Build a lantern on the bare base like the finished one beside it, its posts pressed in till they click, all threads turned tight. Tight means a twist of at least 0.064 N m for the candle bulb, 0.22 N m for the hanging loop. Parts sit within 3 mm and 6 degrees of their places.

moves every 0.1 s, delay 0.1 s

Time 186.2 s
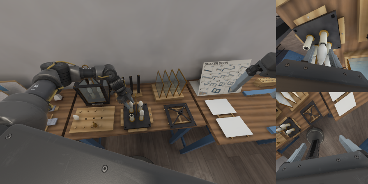C552 R597571306500600500597500475110e628491252 L487665349541591490527499596046e401584337 E514552

L501500502500445500500
L501499502500457499500
L500500501500472499481
L500500501500487500500
hold
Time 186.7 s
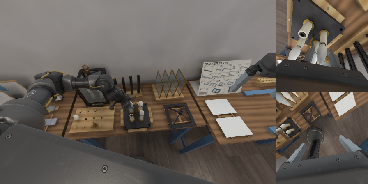C552 R597571306500600500597500475110e628491252 L486665350537590521453499588046e399590334 E514552

hold
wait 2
L499501500500500500495
hold
hold
L500501499500522500500
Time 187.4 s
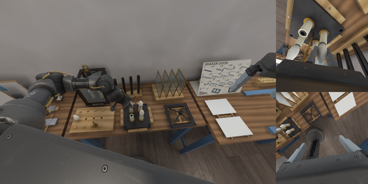C552 R597571306500600500597500475110e628491252 L487665350537590521452499588031e399590334 E514552

L500501498500544501500e497486505
L499501498500554500500
L499501498500555501500
L498501498500555501500
L498501498501555501500e540479522
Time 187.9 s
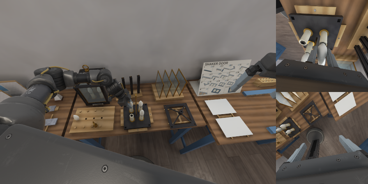C552 R597571306500600500597500475110e628491252 L487665349541590488529500596031e405582339 E514552

L498501499501555500500
L497501499501556500500
L497501499501556500500
L497501500501556500500
L498501499501556500500
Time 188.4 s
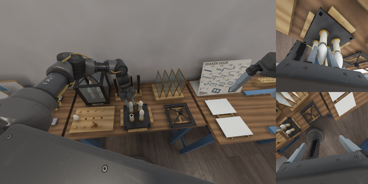C552 R597571306500600500597500475110e628491252 L486665349513590459596499529032e434571348 E514552

L498500499501554500500
L498500500501539500500e546486498
L498500500500523500500
L499500500500510500500
L499500501
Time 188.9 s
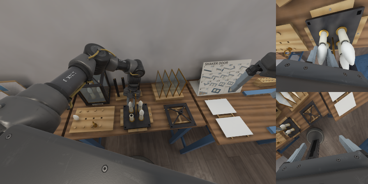C552 R597571306500600500597500475110e628491252 L485665349485590460593499463031e454566347 E514552

hold
hold
hold
L499500501500501500515
hold
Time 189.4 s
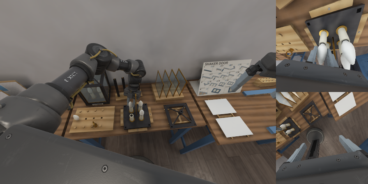C552 R597571306500600500597500475110e628491252 L485665349484590460593499462031e455566347 E514552

hold
hold
hold
hold
L501494499
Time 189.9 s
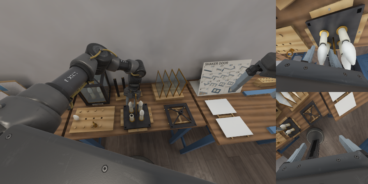C552 R597571306500600500597500475110e628491252 L485665349484590460592499461046e455566347 E514552

L500486499
L500475500
L500465500e493471504
L492463506502499499500e484463505
L479469516505497498500
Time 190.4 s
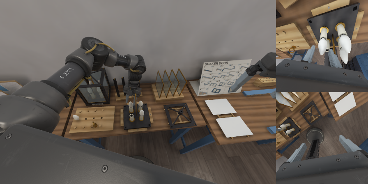C552 R597571306500600500597500475110e628491252 L485653349484591461592499461046e451554349 E514552

L462482516508495497500
L448496505511494496500
L439505494512493496500
L437508489514492495500
L439508487515491496500
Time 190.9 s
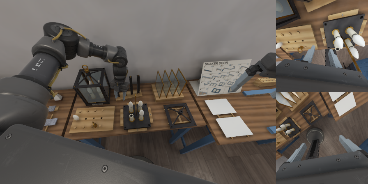C552 R597571306500600500597500475110e628491252 L462649352493597477596500471046e414548347 E514552

L440508485516491497500
L440508485517491497500
L440508486517491497500
L439508486517491498500
L437509486517491499500
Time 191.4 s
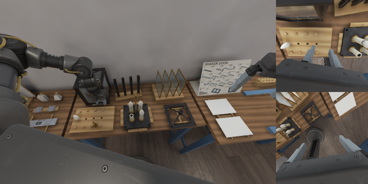C552 R597571306500600500597500475110e628491252 L430653345501600506599500487046e374552327 E514552

L438509486516491499500
L437509486515491499500
L440510486514492500500
L442512486513493501500
L450515488510495501500
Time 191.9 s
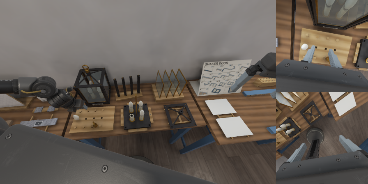C552 R597571306500600500597500475110e629491252 L398658338500594533600500502046e349557290 E514552

L460519491508496501500
L475522495505498500500
L489524498
L498519500501500500500
L501509500
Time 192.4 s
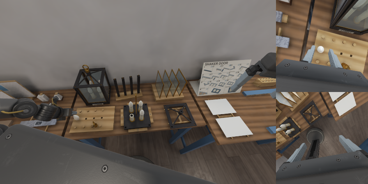C552 R597571306500600500597500475110e629491252 L383669335497591542600500507046e346559284 E514552

hold
hold
hold
hold
L500513501
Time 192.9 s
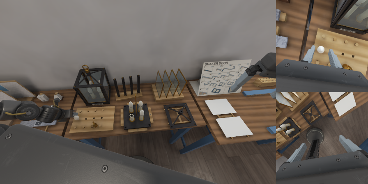C552 R597571306500600500597500475110e628491252 L383670335497591542600500507046e347559285 E514552

L500526500
L501533500e510518521
L501531500e509521515
L500522498e506516508
L500511499e503508504
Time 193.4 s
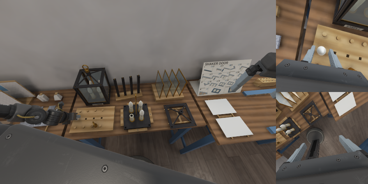C552 R597571306500600500597500475110e628491252 L383682335497591542600500507046e350565292 E514552

hold
hold
L500499500500500500481
L500500500
hold
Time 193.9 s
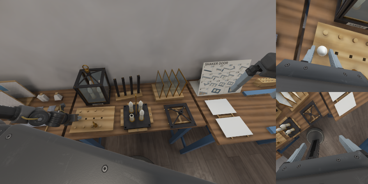C552 R597571306500600500597500475110e628491252 L383685335497591542600500507046e351568293 E514552

hold
L500500500
hold
L500500500500500500495
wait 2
L500486500
L504471500
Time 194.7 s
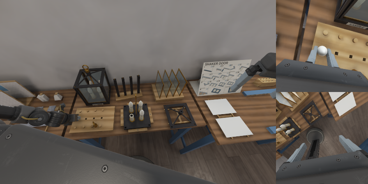C552 R597571306500600500597500475110e628491252 L383683335497591542600500507031e350566292 E514552

L523464499
L546464499
L561471499
L567479500499500500500
L564485500e535517559
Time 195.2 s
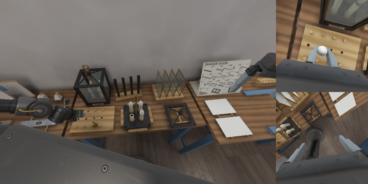C552 R597571306500600500597500475110e628491253 L406667334497591542600500507031e353566298 E514552

L558488500e549515570
L554489500e567510579
L552490499e587505583
L550490500e604498577
L552490501e617492565
